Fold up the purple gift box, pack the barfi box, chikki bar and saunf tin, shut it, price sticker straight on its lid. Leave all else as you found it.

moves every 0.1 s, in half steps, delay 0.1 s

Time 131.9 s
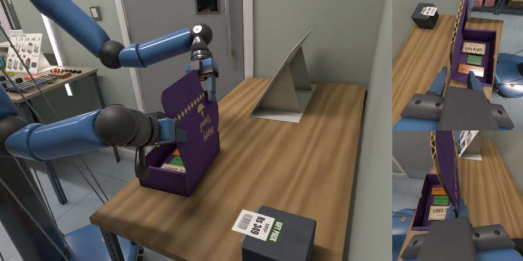C528 R484590410542556572591476466009e385571396 L499588455494574433410524535050e424553504

L498510562500500500500
L474508535
L456510509
L452510493
L454508479
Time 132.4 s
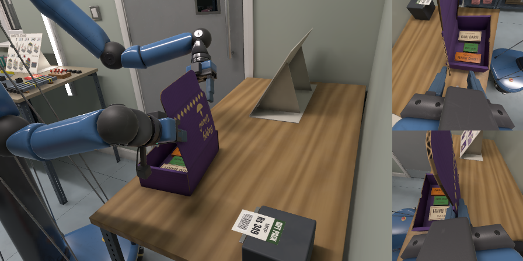C528 R484590411541556572591476467009e386571396 L496592468493574433410524536050e420556510

L458508470
L469504469
L481502472
R498500501498504493500 L485504479499502498500
R492502506494502484500 L487508494497500495500
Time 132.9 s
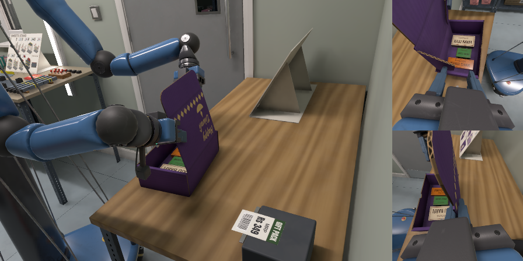C528 R484590410541556572591477466009e386571396 L487594461493574433410524536050e412561508

R483506510490502475500 L484516504497500495500
R476512512487502463500 L479524509
R474516514486500459500 L475528510
R474518512486500461500 L479530509
R479516509488500466500 L484528504
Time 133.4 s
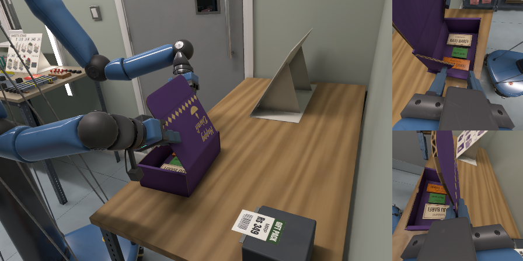C528 R479592412556551566581451469009e372573401 L481599462495574432411527536050e405565509

R485514509492500475500 L491520502
R493508504496500484500 L494504507
R496504501 L498478514
L501448521
R499502502 L503424528
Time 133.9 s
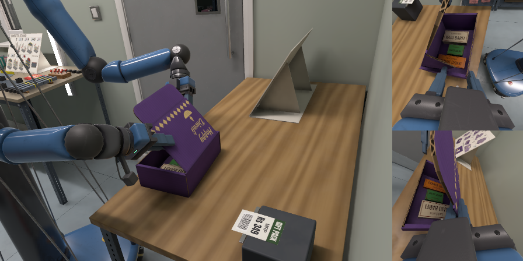C528 R475595414565544562570433474009e362574405 L479601465495574432411527536050e402566510

L498416522503498495503
L487420509510492486500
L474428487514488479500
L463434461514486477500
L464436443516486477503
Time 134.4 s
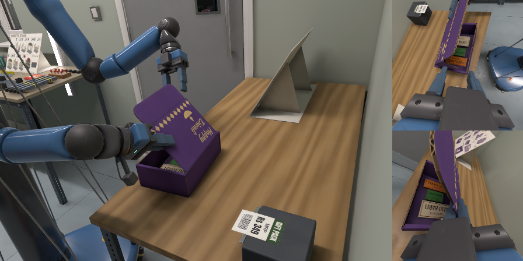C528 R475595414565544562570433474009e362574405 L476580468507578437412534533050e400567510

L473436429518486478500
L487442418520486478500
L497452410522486479500
L502468407527486478500
L502490405530486479500
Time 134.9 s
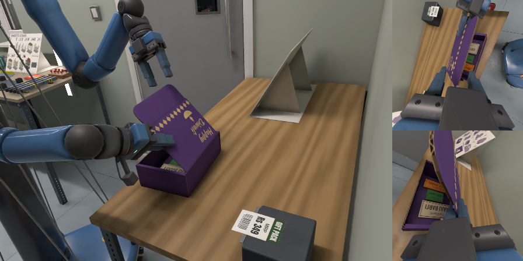C528 R475595414565544562570433474009e362574405 L470563448532584456417547529053e397567498

L500506415527486482500
L499514435523490485500
L501512459515494490500
L500506484
hold
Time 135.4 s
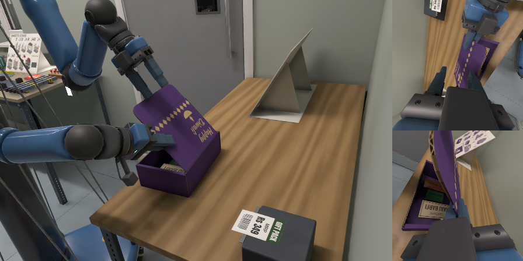C528 R475595414565544562570433474009e362574405 L470564428549585480421553532053e396564483

hold
hold
hold
L488526505503506505500
L477554510506512510500
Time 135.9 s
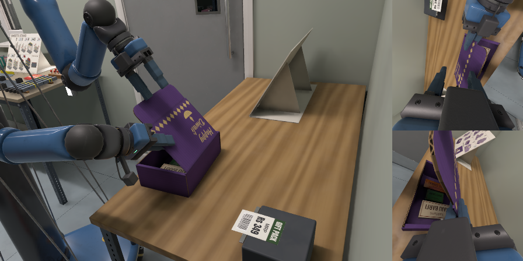C528 R475595414565544562570433474009e362574405 L470564427549585480421553531053e396564483

L477570510507510519500
L485580509511504528500
R502496499 L501580502513500528500
L514568495512500524500
L521552491509500519500
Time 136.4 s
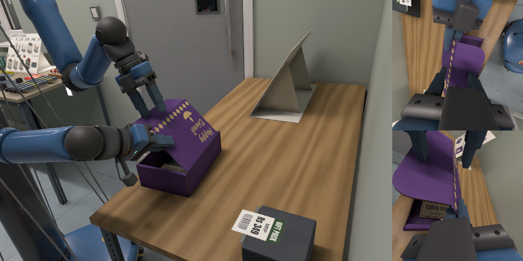C528 R475595414565544562570433474009e362574405 L466582429531594485415534540053e396565485

L523540490505500512500
L523530492
L519522493
L512512495
L507506498500500500497
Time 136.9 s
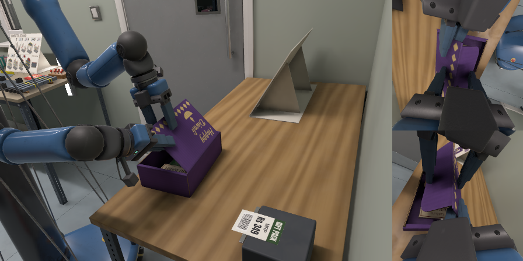C528 R476595414565544562570433474009e362574405 L471592427521597490412524542053e401561482

hold
L502502501501500498490
L500502500501500498485
hold
hold
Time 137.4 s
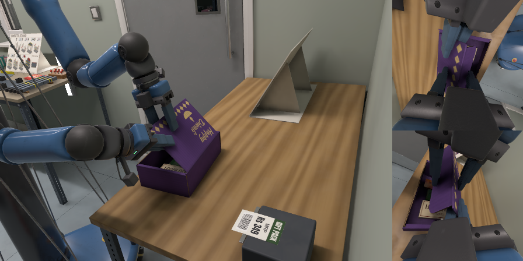C528 R475595414565544563570433474009e362574405 L472592426522597490412524542041e402561481

hold
L496504501499500502497
hold
hold
R502498499500502500516
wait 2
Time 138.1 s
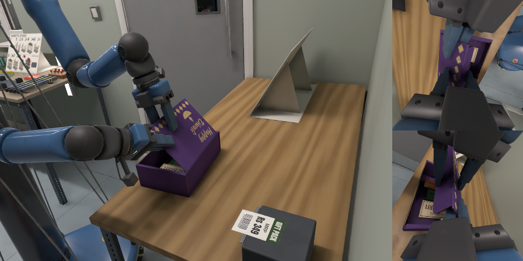C528 R475595414565544563570433474009e362574405 L472592426523597489412525541040e402561482

hold
hold
hold
R495498495501504498500
R484492483501512498500
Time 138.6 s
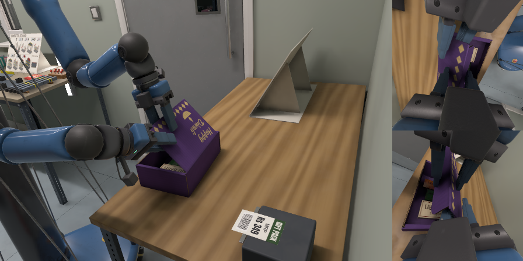C528 R475595414565543562570433473025e362574405 L472592426522597489412525541039e401561482

R468482471502512501500
R456472461
R448466455501502498500 L495504503501500498500
R441464449 L493508502498500493500
R443464452500500500500 L491516504493500486500
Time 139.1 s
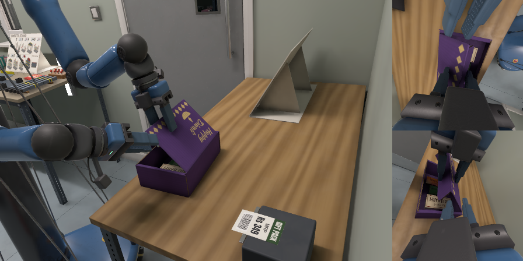C528 R464588404570542558567433468025e355573409 L472593426524596489413526541039e401561482

R447468459 L486524507489500478500
R462478471 L485530509487500472500
R485492488 L486536507486500467500
R499498498 L486538507486500465500
L490536506485500469500
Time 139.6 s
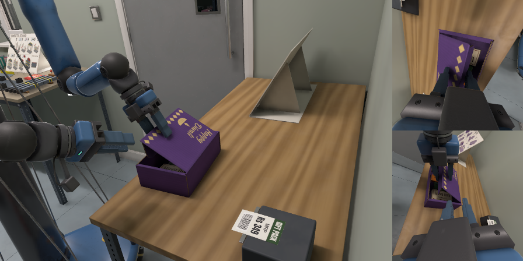C528 R454582396570543558567433468025e354573413 L468600428547585478423552537039e386569493

L493528504488500474500
L495520503493500481500
L498514501494502490500
hold
L500502500501500498500
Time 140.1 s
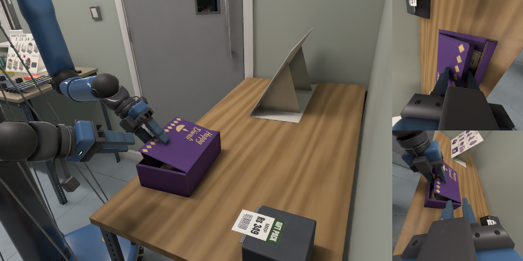C528 R454582396570543558567433469025e354573413 L467606429561573471434568531039e375573503

hold
hold
L483490508507500519513
L464482517515500535500
L460484518515500535500
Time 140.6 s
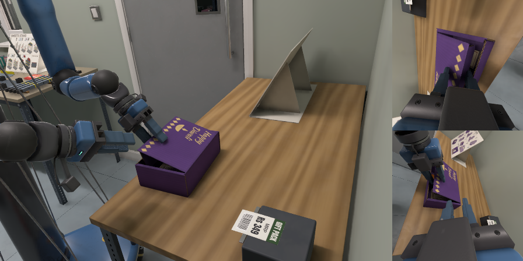C528 R454582396570543558567433469025e354573413 L464604430555579474428561534038e376573502

L465494515513500528500
L478512511509500519500
L492530506505500512500
L497538503
L500538500
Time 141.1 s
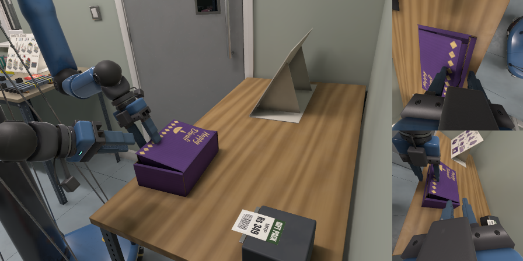C528 R454582396570543558567433469025e354573413 L458607433538591482418542539052e380572499

L500532500
L500522500
L500514500
L500510500
hold
